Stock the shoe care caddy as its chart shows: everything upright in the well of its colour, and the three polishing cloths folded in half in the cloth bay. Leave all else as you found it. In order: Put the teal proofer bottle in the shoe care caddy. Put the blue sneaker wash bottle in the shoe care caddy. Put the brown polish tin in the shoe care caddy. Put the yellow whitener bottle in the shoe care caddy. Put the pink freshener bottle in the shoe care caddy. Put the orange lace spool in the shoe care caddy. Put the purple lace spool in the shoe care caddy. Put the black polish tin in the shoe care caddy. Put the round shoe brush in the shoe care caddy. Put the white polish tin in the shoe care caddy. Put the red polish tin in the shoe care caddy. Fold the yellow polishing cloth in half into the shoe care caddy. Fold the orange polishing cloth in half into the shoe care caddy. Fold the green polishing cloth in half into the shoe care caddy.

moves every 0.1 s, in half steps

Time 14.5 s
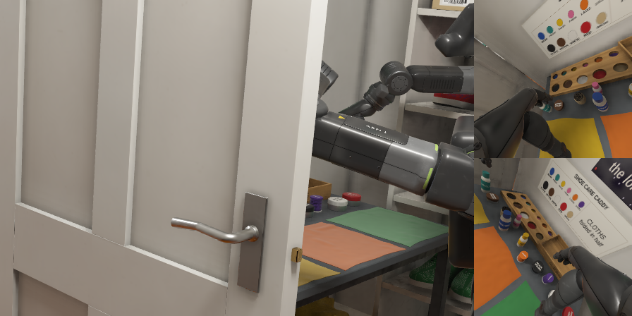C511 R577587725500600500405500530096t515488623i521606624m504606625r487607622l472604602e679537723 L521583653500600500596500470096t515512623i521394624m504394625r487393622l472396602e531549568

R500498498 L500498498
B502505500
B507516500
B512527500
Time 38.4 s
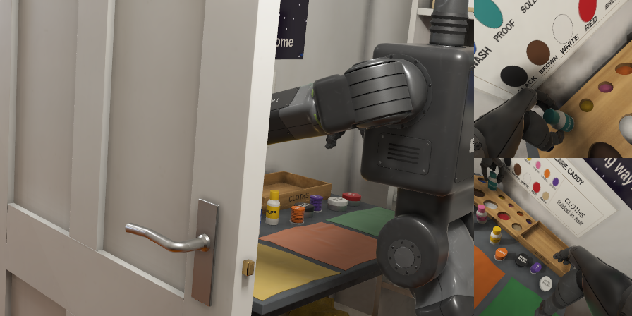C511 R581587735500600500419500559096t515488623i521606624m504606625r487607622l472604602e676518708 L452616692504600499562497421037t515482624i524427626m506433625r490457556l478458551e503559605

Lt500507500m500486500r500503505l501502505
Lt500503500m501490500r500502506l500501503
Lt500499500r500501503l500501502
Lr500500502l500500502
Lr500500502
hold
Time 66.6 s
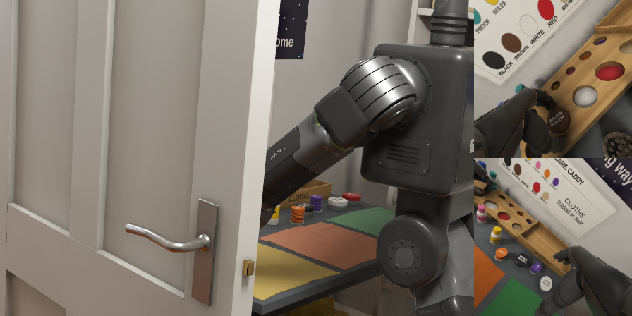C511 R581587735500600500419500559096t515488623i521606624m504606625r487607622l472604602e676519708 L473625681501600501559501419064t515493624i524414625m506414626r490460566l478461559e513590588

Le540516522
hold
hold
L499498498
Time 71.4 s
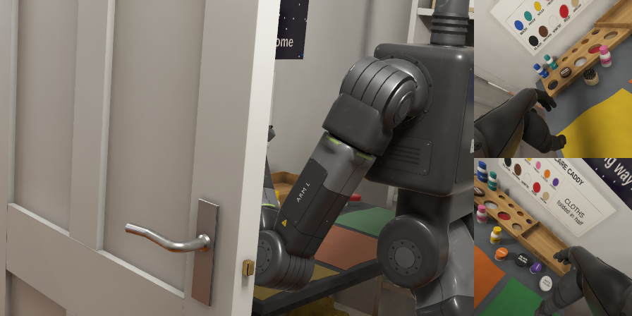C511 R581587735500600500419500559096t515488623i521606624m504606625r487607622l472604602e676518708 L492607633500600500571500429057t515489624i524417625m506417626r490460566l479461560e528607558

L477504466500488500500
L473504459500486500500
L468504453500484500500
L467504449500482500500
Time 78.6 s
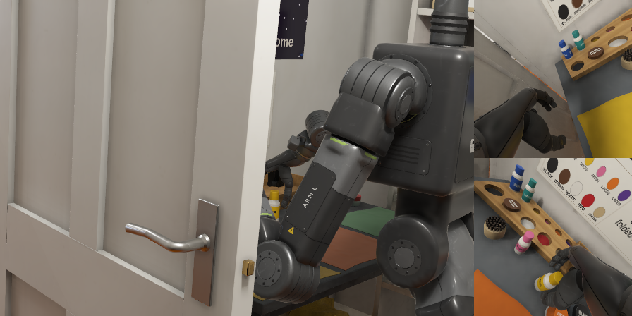C511 R533620707500600500415500552050t515514625i524579626m506580625r490540566l479539560e631579712 L479609614500600500585500447057t515489624i524417625m506417626r490460566l479461560e530607546

R500516498
hold
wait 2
Rt500503500i500497500m500497500
Rt500505500i500495500m500495500
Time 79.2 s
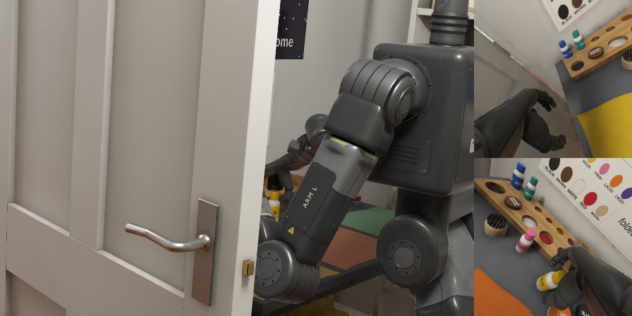C511 R533621707500600500415500552050t515514625i524579626m506579625r490540566l479539560e631579711 L479609614500600500585500447057t515489624i524417625m506417626r490460566l479461560e530607546

Ri500495500m500495500
Rt500505500i500494500m500495500
Rt500504500i500494500m500495500
Rt500504500i500494500m500495500
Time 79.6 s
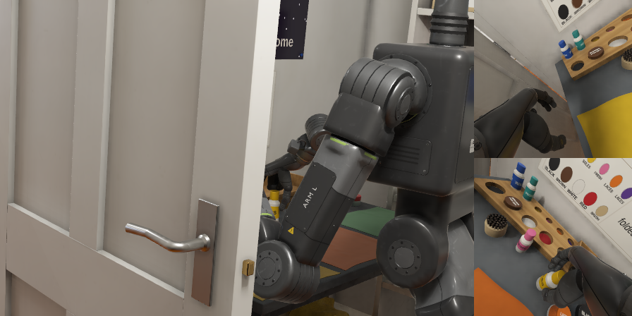C511 R533621707500600500415500552037t515520625i524572626m506572625r490540566l479539560e631579711 L479609614500600500585500447057t515489624i524417625m506417626r490460566l479461560e530607546

R500500498t500504500i500494500m500495500
Rt500505500i500494500m500495500
Rt500505500i500494500m500495500
Rt500502500i500494500m500499500
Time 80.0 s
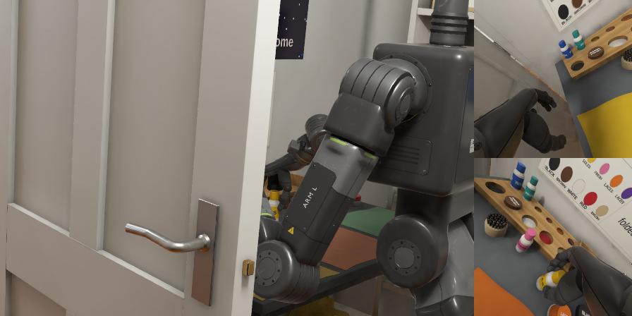C511 R533621707500600500415500552027t515524625i524565626m506568626r490540566l479539560e632579711 L479609614500600500585500447057t515489624i524417625m506417626r490460566l479461560e530607546

Rt500500499i500494500
Rt500505499i500498499m500498499
Rt501512497i499496498m500494498r500500498l500500498
R500498500t501513497r500500497
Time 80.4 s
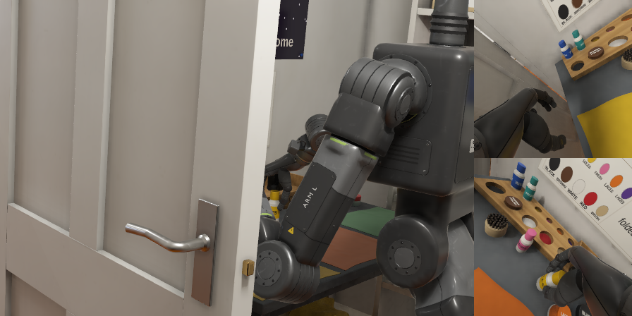C511 R533621707500600500415500552025t515525624i524562626m506567625r490540566l479539559e631579711 L479609614500600500585500447057t515489624i524417625m506417626r490460566l479461560e530607546

Rt501513497i499495498m500494498l500500497
Rt501513497i499494498m500493498r500500497l501500497
Rr500500497
Rl501500498
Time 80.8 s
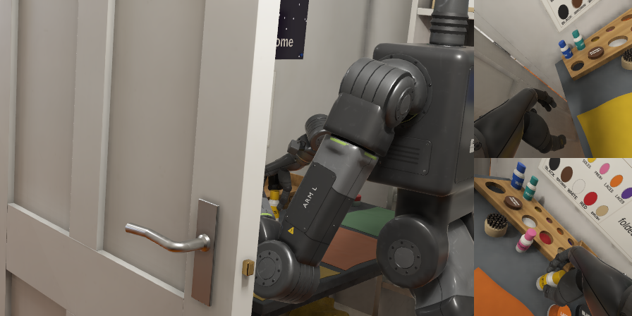C511 R533621707500600500415500552023t515526624i524562625m507567625r490540562l479539556e631579711 L479609614500600500585500447057t515489624i524417625m506417626r490460566l479461560e530607546

Rr500500497l500500498
hold
R500494498r500500497l500500498
R500490498
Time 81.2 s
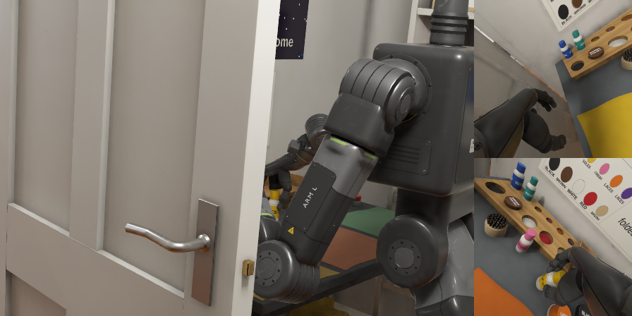C511 R533621707500600500415500552023t515526624i524562625m507567625r491540559l479539553e631579711 L479609614500600500585500447057t515489624i524417625m506417626r490460566l479461560e530607546

R500480500
R500472500r499501499l500501499
R496462499
R494454499
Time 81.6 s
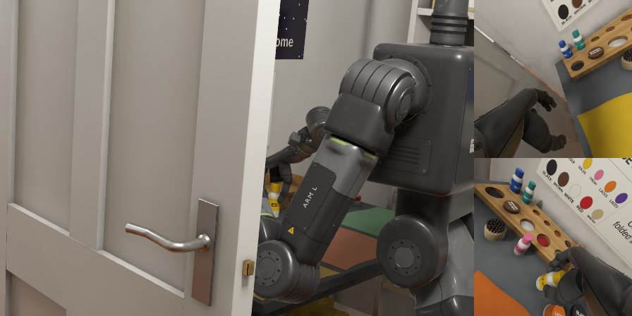C511 R533616707500600500415500552023t515526624i524562625m507567625r490541557l479540552e631578712 L479609614500600500585500447057t515489624i524417625m506417626r490460566l479461560e530607546

R479452501500498500500r500501499l500501499
R460462505500496500500
R439476508500492498500e439492504
R424488511500490498500r500502499l500501499
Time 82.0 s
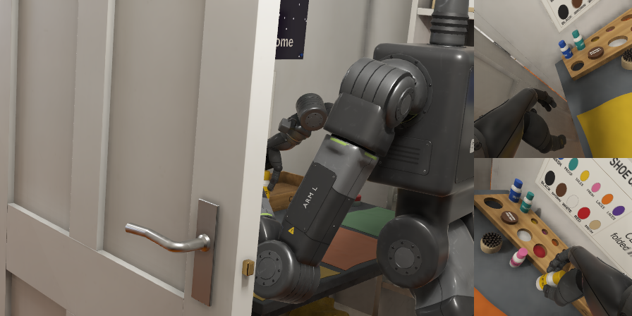C511 R525609708501600500413500549023t515526624i524562625m507567625r490541557l478541551e623576713 L479609614500600500585500447057t515489624i524417625m506417626r490460566l479461560e530607546

R417494513502488500500
R417496511502488500500t501515496m499492497
R417496511502488500500t501516496i499493498m499491497
R418496510502490500500t501518496i499492498
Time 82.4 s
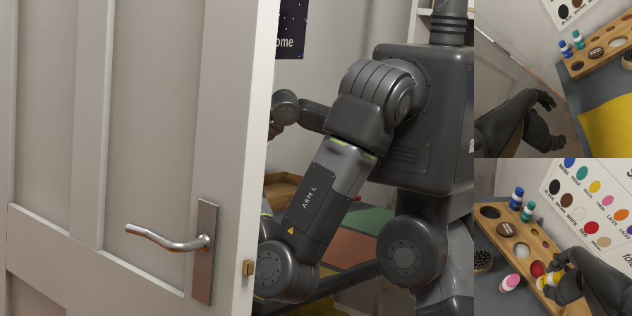C511 R508609711501600501409501542023t515526624i524562625m506567625r490543556l478542551e609575712 L479609614500600500585500447057t515489624i524417625m506417626r490460566l479461560e530607546

R417498505502490500500
R416496501501490502500
R415496495m500490496
R418496491
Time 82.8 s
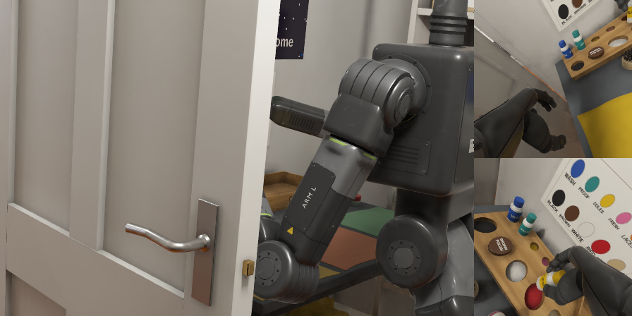C511 R492609711501600501407500537022t515527625i524562625m506567625r490543556l478542551e594573707 L479609614500600500585500447057t515489624i524417625m506417626r490460566l479461560e530607546

R419498485502500500500
R420498481
R423498480
R427498479
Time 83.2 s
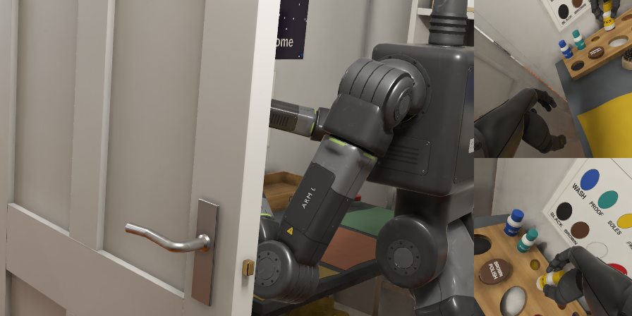C511 R476609708501600502407501537022t515527625i524561625m506567625r490543556l478542551e578569699 L479609614500600500585500447057t515489624i524417625m506417626r490460566l479461560e530607546

R437500481
R444502483
R456508488
R469514491
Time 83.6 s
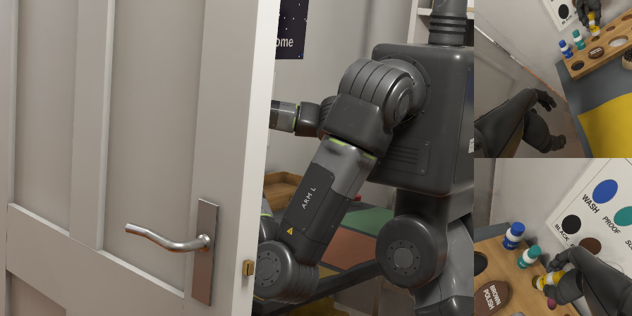C511 R465611705501600502407501537022t515527625i524561625m506567625r490543556l478542551e567564691 L479609614500600500585500447057t515489624i524417625m506417626r490460566l479461560e530607546

R482520496
R494518499
R500512500
hold
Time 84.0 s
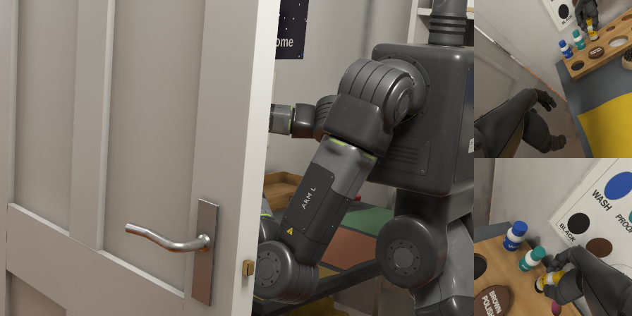C511 R463614705501600502407500537022t515527625i524561625m506567625r490543556l478542551e564563687 L479609614500600500585500447057t515489624i524417625m506417626r490460566l479461560e530607546

hold
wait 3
R504496501
hold
hold
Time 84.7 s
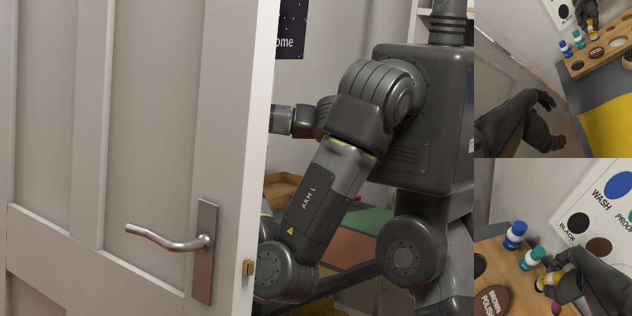C511 R463614705501600502407500537022t515527625i524561625m506567625r490543556l478542551e564564687 L479609614500600500585500447057t515489624i524417625m506417626r490460566l479461560e530607546

hold
R504498499
R504500499502500500500
R506500499
R507500497
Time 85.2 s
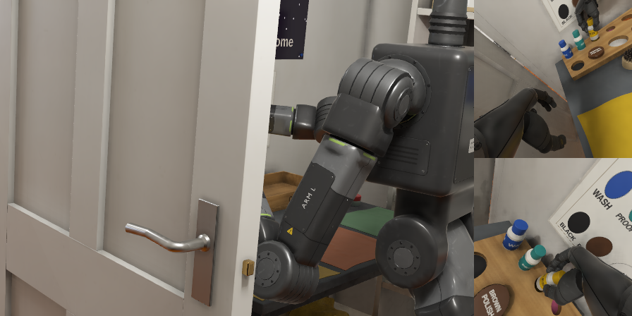C511 R464614705501600503407499537022t515527625i524561625m506567625r490543556l478542551e565564688 L479609614500600500585500447057t515489624i524417625m506417626r490460566l479461560e530607546

R506500499t502517495i498493498
R504502499
R502504500
R502504499
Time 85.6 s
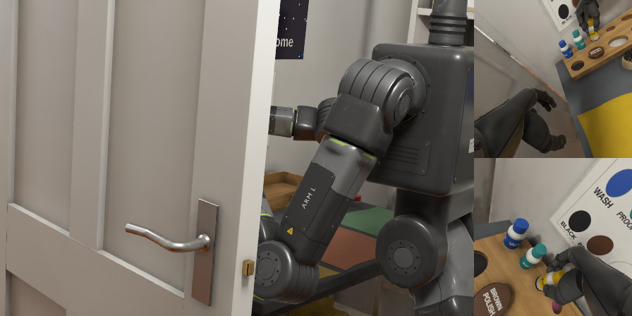C511 R464615705501600503407500537023t516527624i524562625m506567625r490543556l478542551e565565688 L479609614500600500585500447057t515489624i524417625m506417626r490460566l479461560e530607546

R502506500
R502506500
R502506500
R502506499
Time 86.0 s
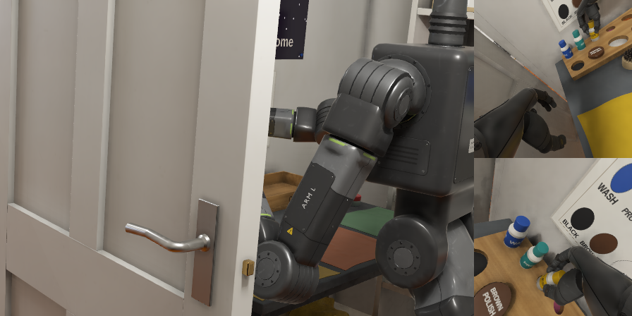C511 R464617705501600503407500537023t516527624i524562625m506567625r490543556l478542551e565565687 L479609614500600500585500447057t515489624i524417625m506417626r490460566l479461560e530607546

R502506499
R502508499
R502504500
hold
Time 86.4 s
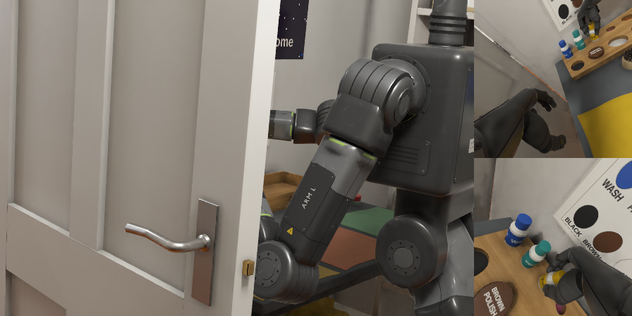C511 R464619704501600503407500537023t516527624i524562625m506567625r490543556l478542551e565566687 L479609614500600500585500447057t515489624i524417625m506417626r490460566l479461560e530607546

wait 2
Rt501509498i499496499m500495498
Rt499500500i500499500m500499500
Rt500499500i500501500m500501500
Rt500499500i500502500m500502500
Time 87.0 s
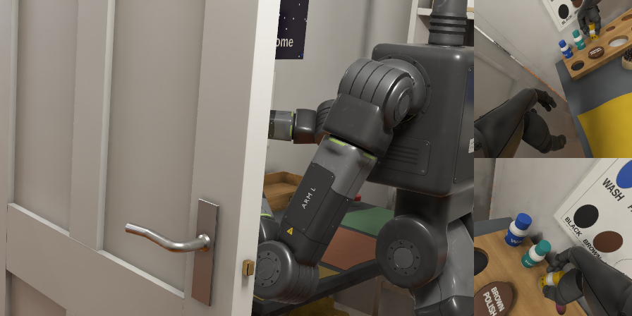C511 R464619705501600503407500537026t515524625i524563626m506568626r490543556l478542551e565566687 L479609614500600500585500447057t515489624i524417625m506417626r490460566l479461560e530607546

Rt500499500i500503500m500502500
Rt500498500i500503500m500503500
Rt500492500i500511500m500508500r500499504l500498503
Rt500491500i500512500m500509500
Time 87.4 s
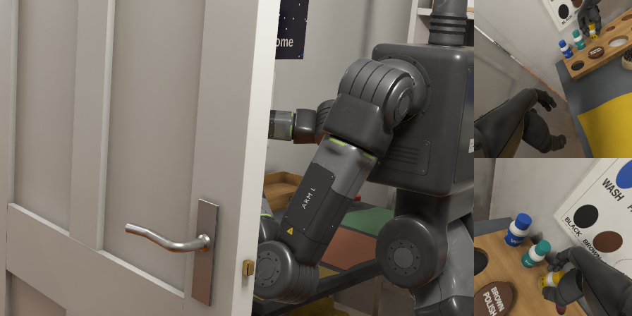C511 R464619705501600503407500537037t515520625i524570626m506574626r490542558l478541552e565566687 L479609614500600500585500447057t515489624i524417625m506417626r490460566l479461560e530607546

Rt500494500m500506500r500498507l501498506
hold
Rr500500503
Rr500500502l500500502
Rr500500502l500500502
Rr500499503
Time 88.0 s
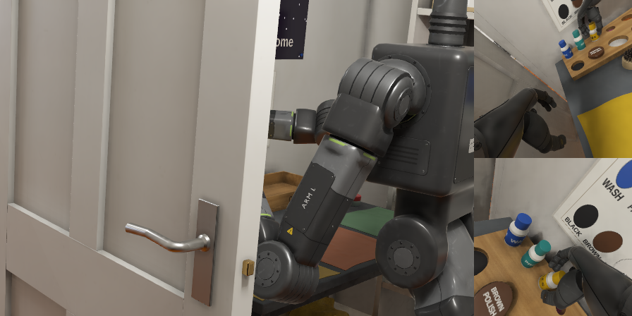C511 R464619705501600503407500537046t515516625i524577626m506578626r490541565l478540558e565566687 L479609614500600500585500447057t515489624i524417625m506417626r490460566l479461560e530607546

Rr500500502
Rr500499501l500500501
hold
Rt500499500i500501500
R502490500
R502478500
R502462500
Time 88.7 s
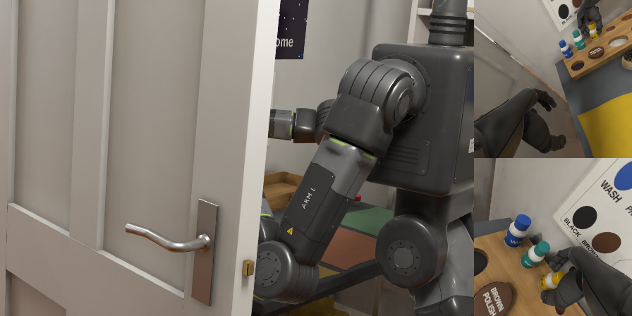C511 R464617705501600503407499537047t515515625i524578626m506578626r490540566l478540559e565565687 L479609614500600500585500447057t515489624i524417625m506417626r490460566l479461560e530607546

R504450499e504482517
R504434499
R513426497
R539440491500502500500
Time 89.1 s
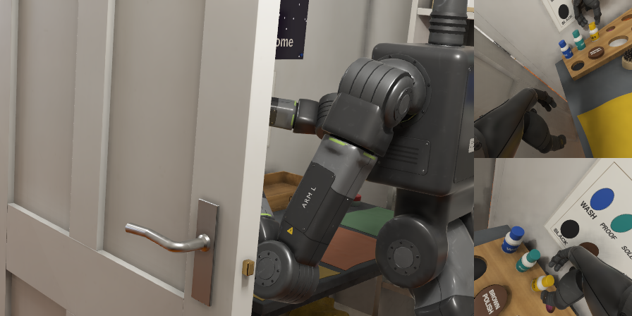C511 R465606704500600503407499537047t515515625i524578626m506578626r490540566l478540559e566562691 L479609614500600500585500447057t515489624i524417625m506417626r490460566l479461560e530607546

R572464482498504500500
R596486477498504500500
R600496474498504500500
R602502475498506500500e580536543
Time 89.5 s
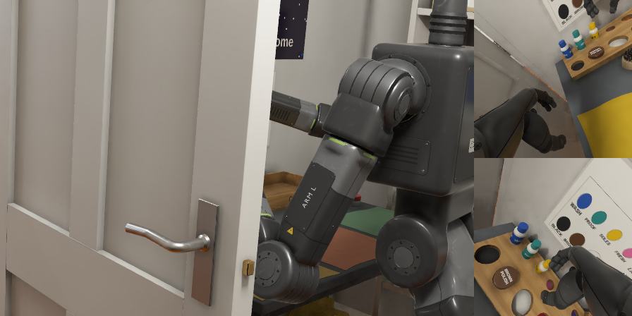C511 R480601700500600503408499539047t515515625i524578626m506578626r490540566l478540559e579569700 L479609614500600500585500447057t515489624i524417625m506417626r490460566l479461560e530607546

R603504473496506499500
R603504473496506499500
R599506474496504499500
R592520476497504497500
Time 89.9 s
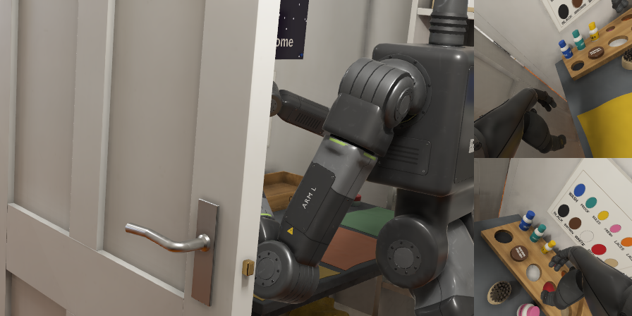C511 R499602695499600501410499543047t515515625i524578626m506578626r490540566l478540559e595575706 L479609614500600500585500447057t515489624i524417625m506417626r490460566l479461560e530607546

R579540479499504498500
R553562486
R524574493
R507570497
